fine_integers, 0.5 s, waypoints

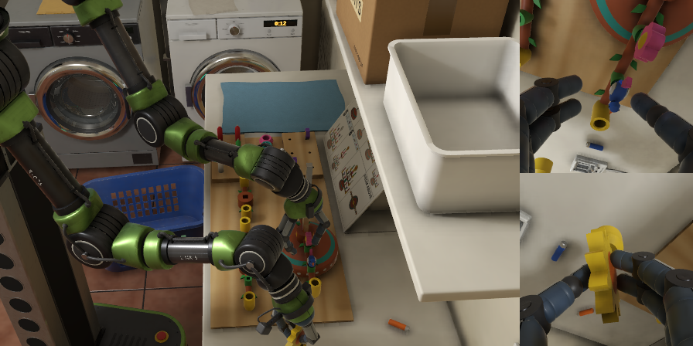R 653 -299 171, 9 13 -99, -82 58 0, 11, tips 0 -15 146, 12 11 146, -12 14 146. L 635 -45 163, 6 -13 -99, 86 50 -2, 42, tips 0 30 145, 12 -29 147, -12 -29 147. Base. Camera 707 -1022 1233, -13 74 -66, 99 17 0
65322,-29851,17107,-13790,26601,1084,1106,0,-1540,14576,1152,1132,14642,-1152,1419,14577,63525,-4465,16268,15047,26222,-1315,4176,0,2996,14521,1152,-2872,14674,-1152,-2909,14695,0,0,0

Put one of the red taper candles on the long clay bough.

65263,-29808,17207,-13790,26600,1065,0,0,615,13598,1152,-352,13958,-1151,-430,13742,49433,9602,18014,12738,27910,-746,4193,0,2987,14514,1152,-2883,14668,-1151,-2920,14688,-1,5,1
